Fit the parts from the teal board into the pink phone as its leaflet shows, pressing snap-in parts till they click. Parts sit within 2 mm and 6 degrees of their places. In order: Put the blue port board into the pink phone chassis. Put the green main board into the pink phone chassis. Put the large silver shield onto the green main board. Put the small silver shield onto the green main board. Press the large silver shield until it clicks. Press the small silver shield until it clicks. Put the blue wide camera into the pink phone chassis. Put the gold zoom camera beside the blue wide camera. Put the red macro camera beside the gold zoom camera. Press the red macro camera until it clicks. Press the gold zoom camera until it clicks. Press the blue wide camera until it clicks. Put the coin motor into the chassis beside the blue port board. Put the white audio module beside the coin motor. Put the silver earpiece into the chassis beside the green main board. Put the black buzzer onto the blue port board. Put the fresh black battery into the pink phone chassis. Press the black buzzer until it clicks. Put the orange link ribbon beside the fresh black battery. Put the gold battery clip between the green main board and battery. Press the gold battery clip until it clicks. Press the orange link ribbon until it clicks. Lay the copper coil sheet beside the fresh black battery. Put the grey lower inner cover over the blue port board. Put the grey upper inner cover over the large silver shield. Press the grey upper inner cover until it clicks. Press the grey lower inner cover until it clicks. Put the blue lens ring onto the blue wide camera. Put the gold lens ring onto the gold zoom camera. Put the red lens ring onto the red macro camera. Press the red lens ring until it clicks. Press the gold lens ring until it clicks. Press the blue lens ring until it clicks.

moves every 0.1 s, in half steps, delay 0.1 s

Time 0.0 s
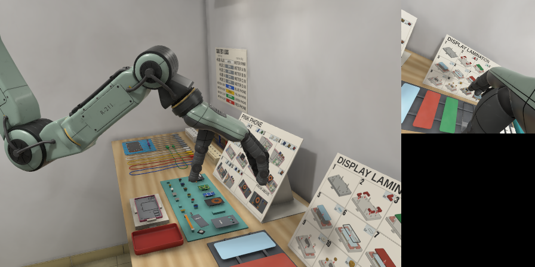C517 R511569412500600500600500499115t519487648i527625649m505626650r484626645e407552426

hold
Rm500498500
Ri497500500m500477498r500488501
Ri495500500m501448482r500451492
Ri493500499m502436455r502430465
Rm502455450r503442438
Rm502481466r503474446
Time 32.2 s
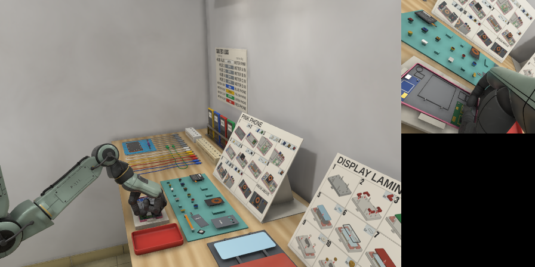C517 R450643498496600497599505516001t522541629i524571631m508552583r487550573e366613433

R500500500506494494500
R500502500509490488500
R499504498
R499504498502498496500i500499499
Rt500501500
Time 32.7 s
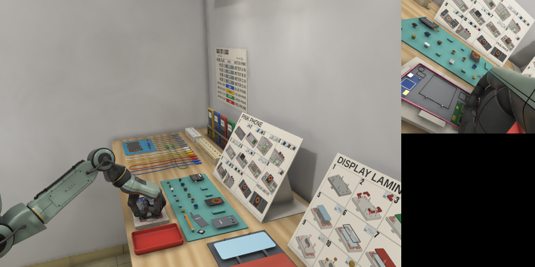C517 R450644498501600500598499520001t522541629i524571631m508552583r487550573e362612430

Rt500499500i500501500
hold
Rt500498500
R500496500i500502500m500500503r500499502
R500490500m500500505r500499504
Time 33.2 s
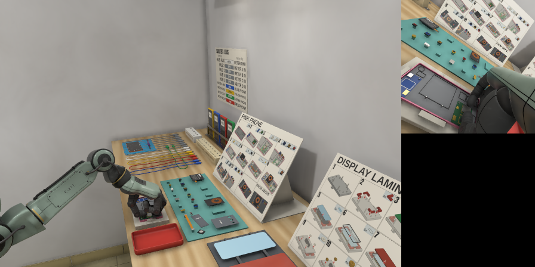C517 R450644498502600501598498520003t522540629i524572631m508552583r487550573e362612429

R500484500i500501500m500500505r500499505
R501482497m500500503
R501482495m500500502r500500502
R501482495
R501488497r500500501
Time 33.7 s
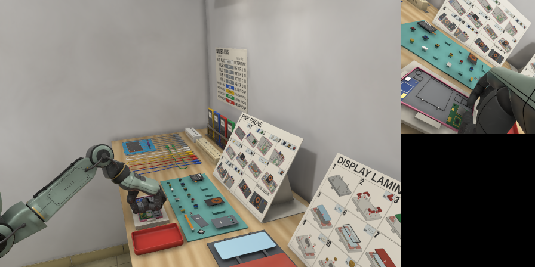C517 R450640498502600501598498520005t522539629i524574631m508552589r487548579e363612430

hold
hold
R506496506500488500500
R512492512500476500500
R516492519500470500500
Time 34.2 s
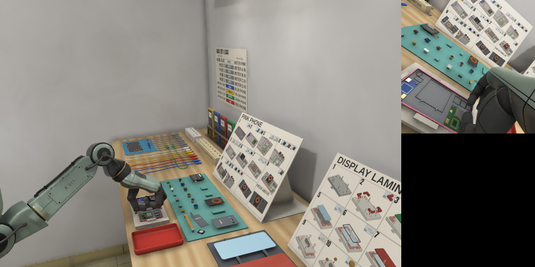C517 R451638498502600501596498527005t522539629i524574631m508552589r487548580e363612430

R517496525500466500500
R520498525500464500500
R520496525500462500500
R520498525500462500500
R520498525502464499500
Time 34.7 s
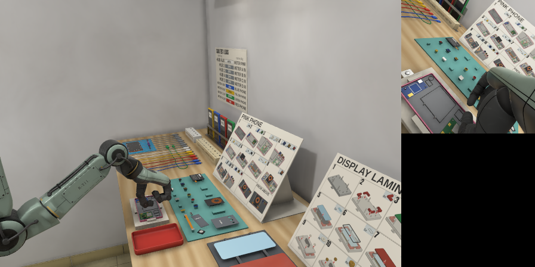C517 R456637505501600501582499558005t522539629i524574631m508552589r487548580e368613436

R520498525502464499500
R517498525502462499500
R520500525500464500500
R520500525501464502500
R518500526501462502500
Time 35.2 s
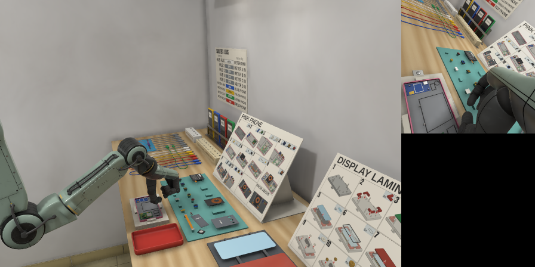C517 R461637512501600501556498583005t522539629i524574631m508552589r487548580e378612442

R519500524500464500500
R519500524502464499500
R518502526502464499500
R518502526500464500500
R520504525501462502500
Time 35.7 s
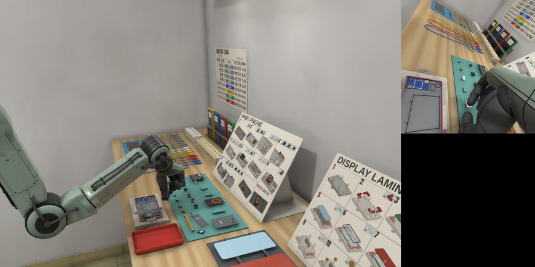C517 R466637520501600502524498597005t522539629i524574631m508552589r487548580e391609448

R520506525501462502500
R517508525500464500500
R513510522500466500500
R513512518502470499500
R510514513502474499500
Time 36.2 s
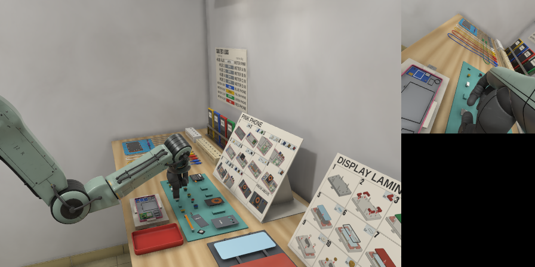C517 R471640526500600502489498599005t522539629i524574631m508552589r487548580e405604455

R504514507500480500500
R502506503500490500500
R500502500
R499500498500500500500
hold
